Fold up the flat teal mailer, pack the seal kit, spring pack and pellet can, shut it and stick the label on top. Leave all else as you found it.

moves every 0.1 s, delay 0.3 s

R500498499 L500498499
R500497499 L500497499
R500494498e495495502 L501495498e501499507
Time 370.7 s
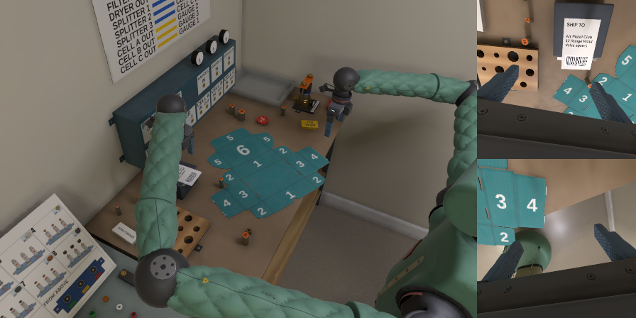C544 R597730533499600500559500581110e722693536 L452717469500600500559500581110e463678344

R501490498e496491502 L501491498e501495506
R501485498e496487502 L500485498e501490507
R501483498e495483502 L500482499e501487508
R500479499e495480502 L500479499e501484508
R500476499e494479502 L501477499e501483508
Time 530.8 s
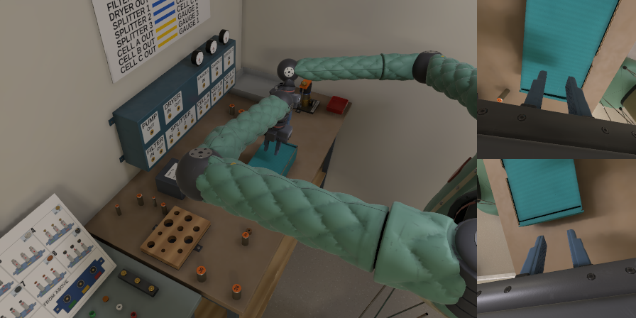C544 R547732544497593464412515546022e673666543 L529733500490599505589511455031e480647386

L443502472511499524500e488496475
R501499498 L443502471511499524500e490498477
L443501471511499524500e491502477
L447500473511499523500e493507479
L461500480508499517500e496508486
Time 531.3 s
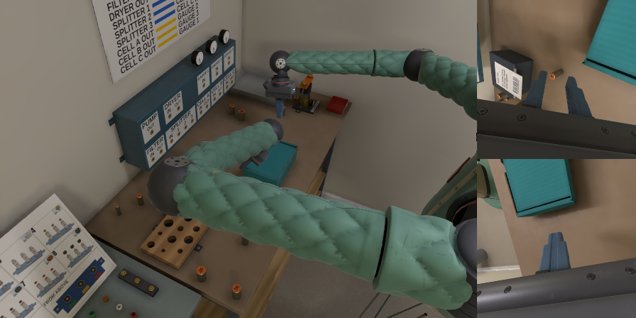C544 R545729549504593463413521545000e667665543 L497735487449582525574557464031e471639370

L476499487505500511500e499505495
L489499494503500506500e501506501
hold
L500499498
hold
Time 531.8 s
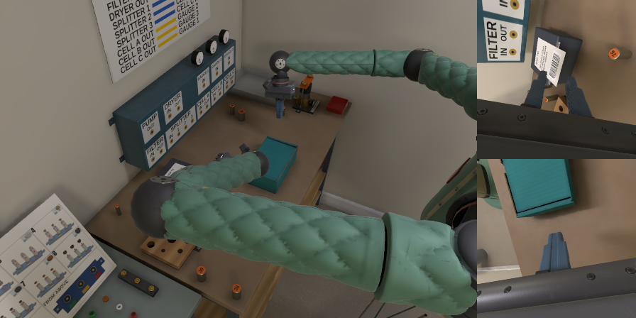C544 R545729549504593463413521545000e667665543 L473736475424555536549584477031e466639359

hold
hold
hold
R500499498
hold
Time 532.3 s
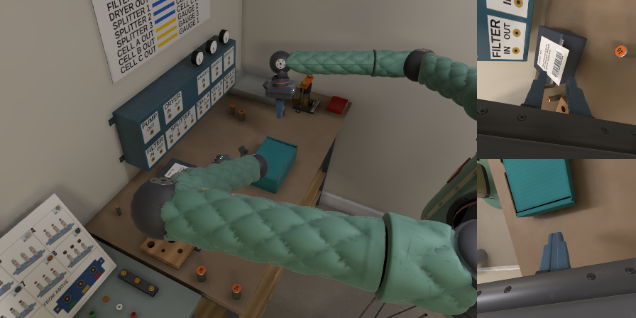C544 R545729549504593463413521545000e667665543 L472736475423553536548585478031e466640358

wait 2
L497503500
L494509502
L489516504
L484520506
L482515507e505511510
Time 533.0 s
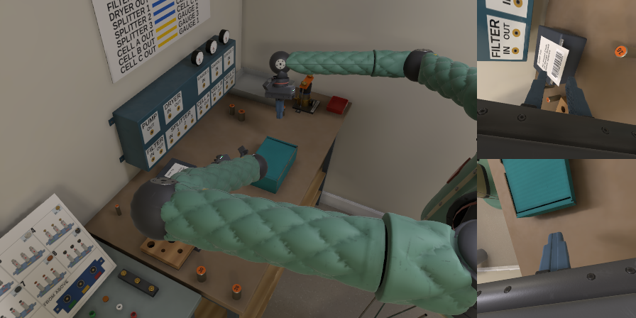C544 R545729549504593463413521545000e667665543 L471737475423553536548585478031e466640358

L482505507e504505510
L487499505
L491499502
hold
L499498499
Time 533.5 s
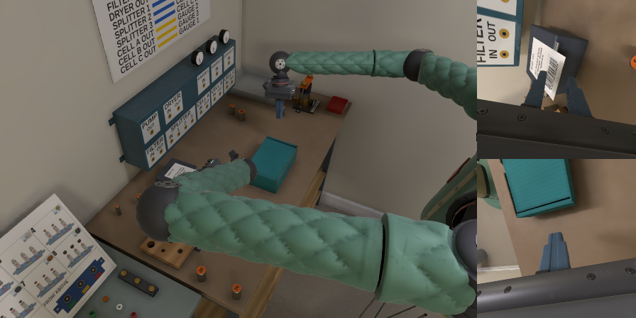C544 R545729549504593463413521545000e667665543 L463745479423553536548585478031e467644360

R500499499 L500498499500500500470
hold
hold
L501499499
hold
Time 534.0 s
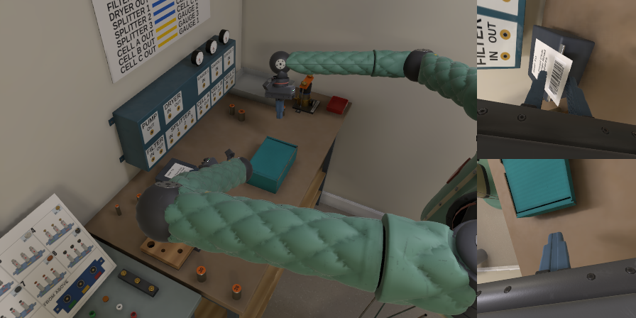C544 R545729549504593463413521545000e667665543 L460745480423553536548585478025e467645360

L503505498
L503503498
L503500498
L503498498
hold
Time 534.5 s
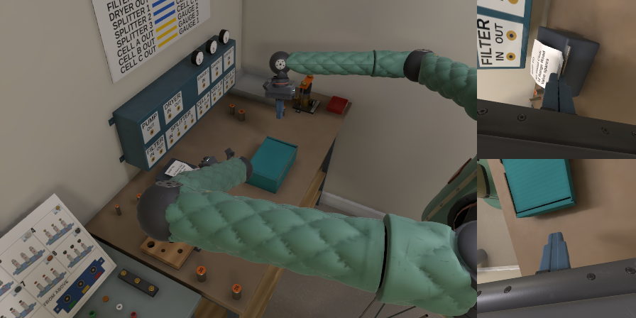C544 R545729549504593463413521545000e667666543 L460743480422551537546586479000e467644360

L502497498
hold
hold
hold
L501495498
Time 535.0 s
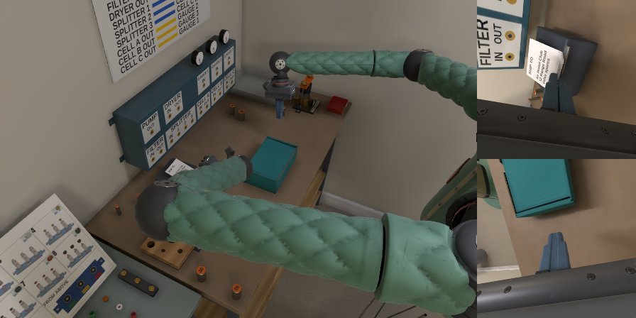C544 R545729549504593463413521545000e667666543 L460742480423553536548585478000e467643360

L501489498
L501482498e500492503
L503477497e499488501
L506469496e499486501
L513465496e499483501
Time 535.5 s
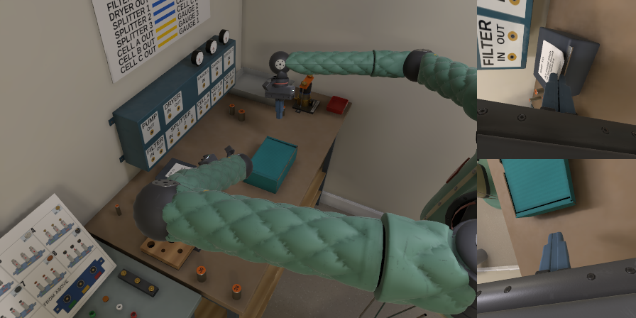C544 R545729549504593463413521545000e667665543 L460740480423553536548585478000e467642359

L527472503e503491511
L542482512501501501500e508500524
L551492517501501502500e513509535
L555496520e517511542
L555499521500500501500e519514542
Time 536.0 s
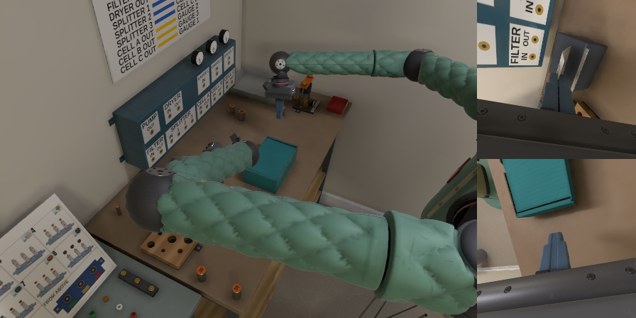C544 R545729549504593463413521545000e667665543 L467725480424553537548585478000e466633359

L555499521501501502500e521515542
L555499520e523516542
L555498520501501501500e524513541
L555498520501501502500e527513542
L554498520501501502500e529514541
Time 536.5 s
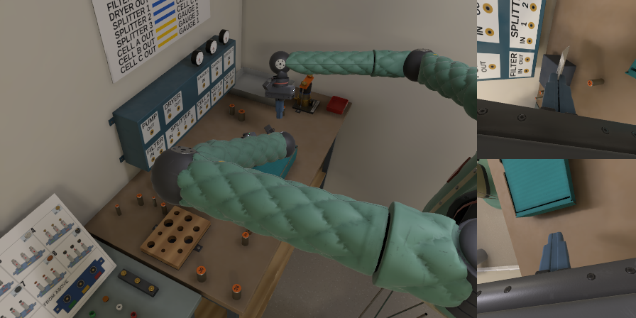C544 R545729549504593463413521545000e667665543 L496724491423550538545586478000e474637378

L553499519e530517538
L550499518501501501500e529516534
L539499514e524511527
L524498508500501501500
L512498502
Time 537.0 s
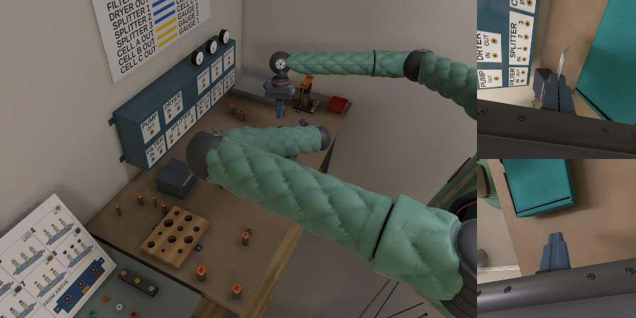C544 R545729549504593463413521545000e667665543 L526723502422548540543588478000e489643399

hold
hold
hold
L500503499
L501508500
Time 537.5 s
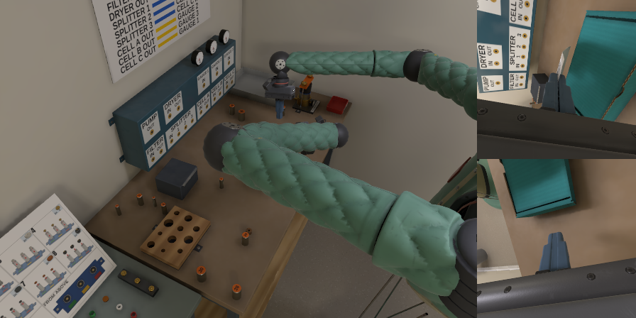C544 R545729549504593463413521545000e667665543 L539724506422547541541588478000e496645407

L501514499
R499498497 L501518498
R494500486 L503521496
R488502473 L506521495e509517505
R483505462e480509496 L507521495e509517505
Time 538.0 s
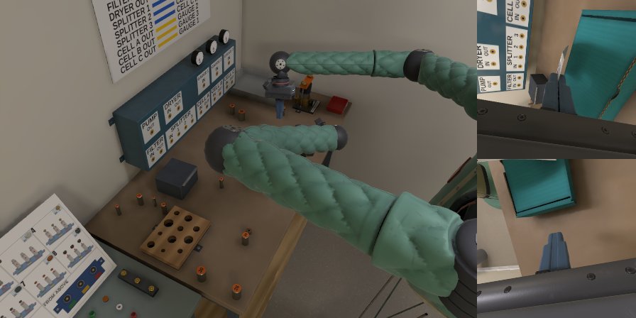C544 R545729549504593463413521545000e667665543 L539728506422547541541588478000e497648407

R479506454e476511495 L507519496e509516504
R477506452e474513494 L506515496e508513504
R478507452 L505510496
R480510456
R483514462
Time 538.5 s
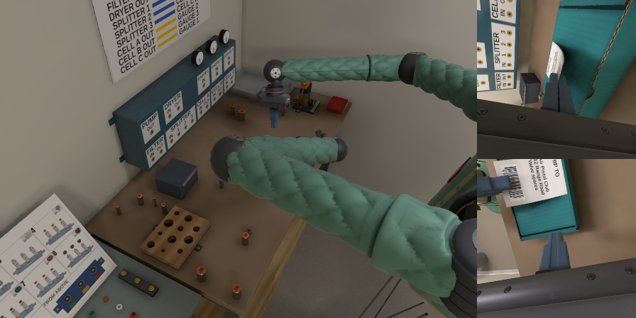C544 R538732534504593463413521545000e661668542 L541740505422547541541588478000e500656408

R490518477 L501498499
R497519492
R501515498
R501510499
R500505499
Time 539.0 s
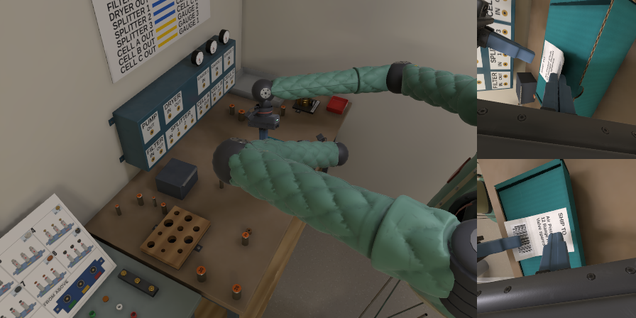C544 R527740514504593463413521545000e651676539 L543743504422547541541588478000e501658409

R501505498
hold
hold
L500499499500500500514
hold
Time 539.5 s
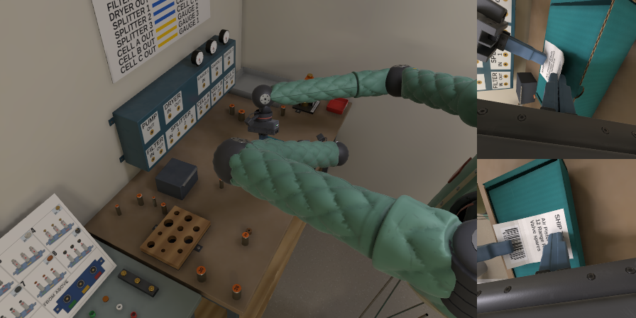C544 R527745514503593463413521545000e651678538 L543742504422547541541589478000e501658409

hold
hold
hold
hold
hold
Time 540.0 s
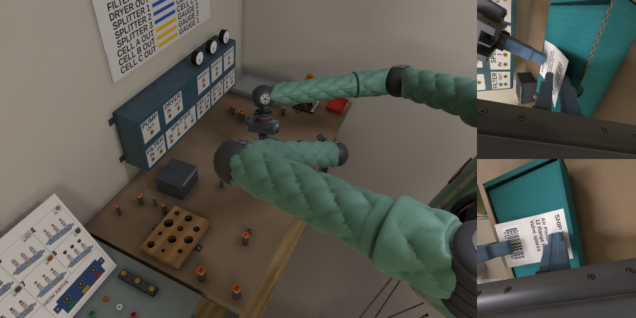C544 R527745514503593463413521545000e651678538 L543743504422547541541588478014e501658409

hold
L502498498
L505498496
L509498494
L514497492
L517495488
L516494483e502502501
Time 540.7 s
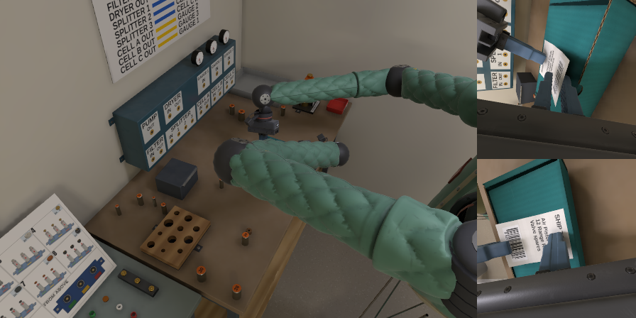C544 R527745514503593463413521545000e651678538 L544742504422547541541588478014e501658409

R501499498 L510490473e494497495
R501489498 L501485461e484495485
R505482495505500500528 L495482454e478492479
R513481490513499502500 L494480452e478489478
R522488485520498503500 L495480451e479489478
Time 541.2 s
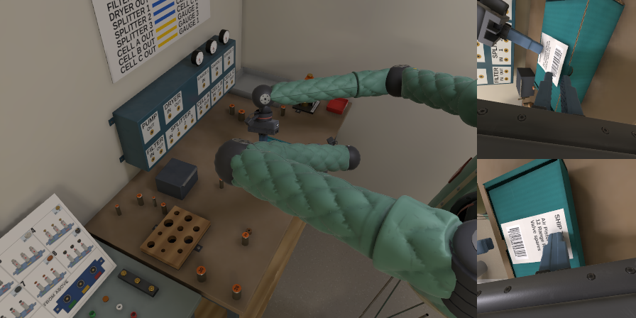C544 R527744514503593463413521545000e651678538 L551740496422547542541588478014e501658409

R527498483525498503500 L496482453500499500500e480491478
R523507486521498502500 L496485460
R512514492511499501500 L496489472
R504517497 L497494485
R501514499e495504498 L498498494
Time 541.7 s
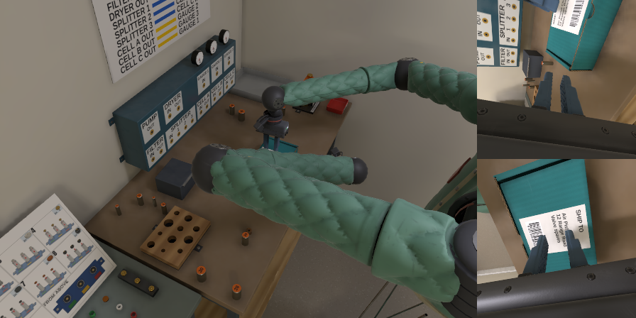C544 R536739508501600490412505547028e657672541 L548731470422547542542588478014e489653397

R501509499
R501505498 L501498498
R502506497
hold
R502506497
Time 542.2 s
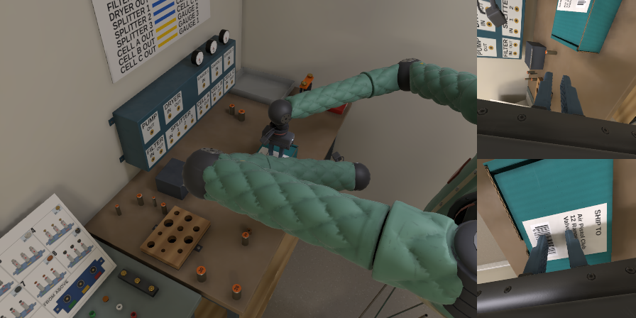C544 R539746506500600500412500547028e659673540 L546728463422547541542588478014e485651392

hold
hold
hold
R502499497 L496494490500500500540
R502490497 L492489482500500500540
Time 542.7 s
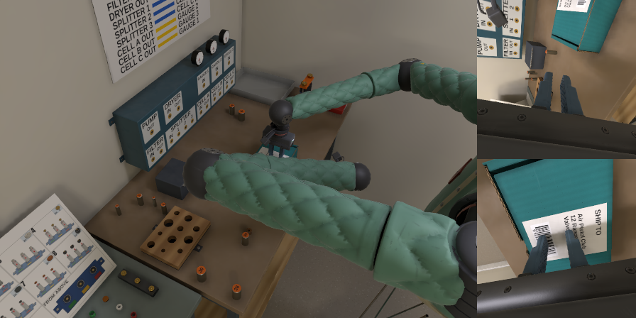C544 R539746506499600501412499547028e659673540 L546728463422547541542588478014e485651392

R502472498 L490487478501500500540e488489484
R504458502500501499532 L491488479501500500534e489487486
R513461513500509500500 L495491486e493491491
R522471524500518500500 Le497498496
R528480531500522500500
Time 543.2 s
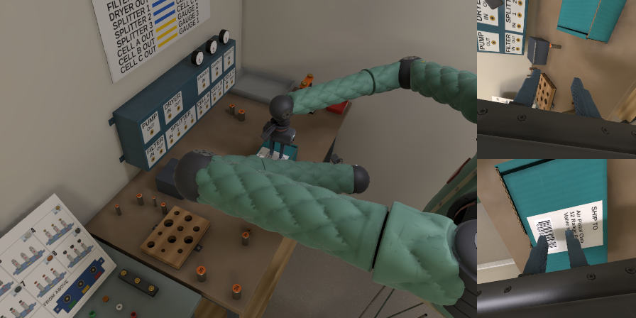C544 R539738506500600500412500547028e659672541 L543724456422547541542588479059e481649388

R530486535500524500500
R531488536500525499500
R529488533500524499500
R529488533500523500500
R528489531500522500500
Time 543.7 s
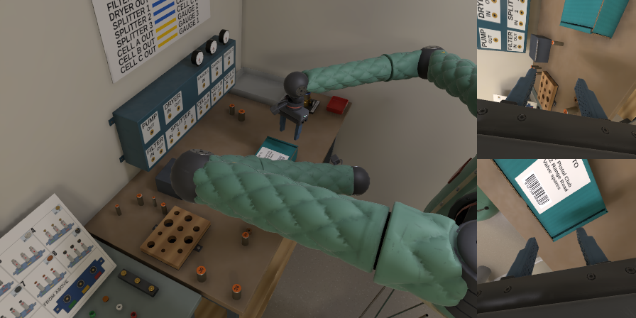C544 R553726522500600500435500576060e675663543 L542723454422547541542588479061e480646386

R521491523500517500500e517491499
R513494514500510500500e508493500
R506497506500505500500
hold
hold
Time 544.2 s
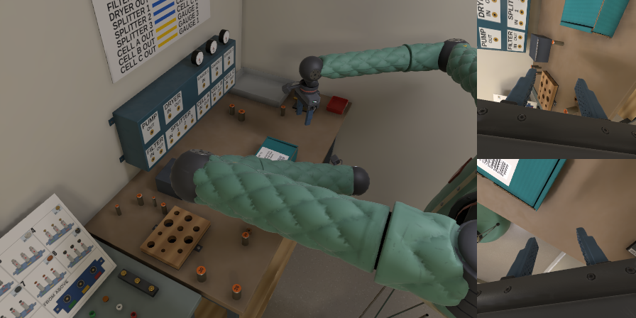C544 R567721538500600500468500595060e692656543 L542722454422547541542588479061e480646385

hold
hold
hold
hold
hold
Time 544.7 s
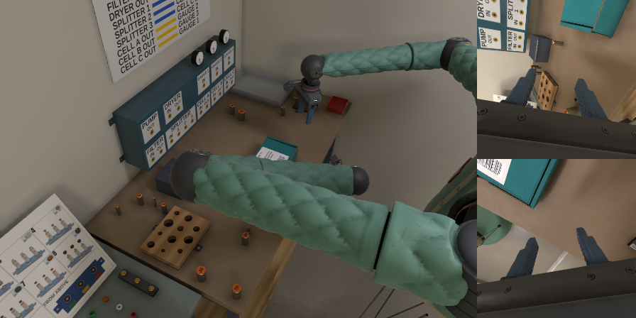C544 R568721539500600500471500596060e694654543 L542723454422547541542588479061e480646385

hold
hold
hold
hold
hold
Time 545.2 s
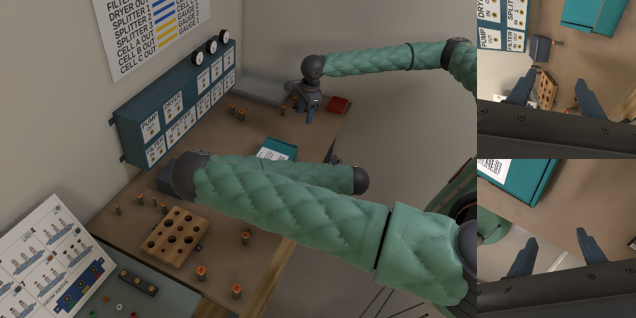C544 R568721539500600500471500596060e694654543 L542723454422547541542588479061e480646385

done
